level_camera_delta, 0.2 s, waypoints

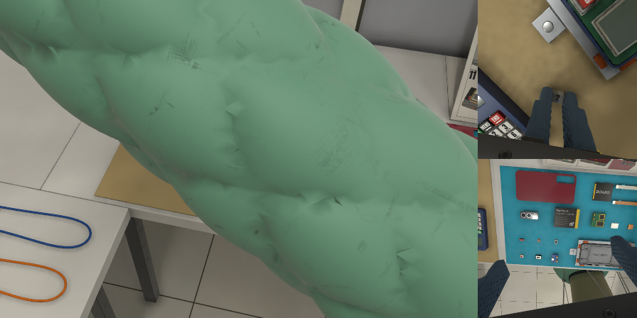R 424 348 531, 0 100 0, 100 0 8, 110. L 103 634 542, 0 100 0, -41 0 91, 13. Base. Camera 1458, 1 77 64, 100 -2 0

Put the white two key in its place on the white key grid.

R500500500500500500500 L498483499500507500498 B500500500
